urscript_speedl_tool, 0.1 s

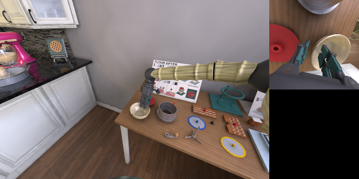R 75 522 537, -15 96 -22, -53 -27 -80, 40. Base. Camera 1396, 0 58 81, 100 0 0

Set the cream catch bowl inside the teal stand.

speedl(in_tool([0.000, 0.000, 0.000, 0.00, 0.00, 0.00]), a=5)
rq_move(255)
set_base([0.000, 0.000, 0.00])
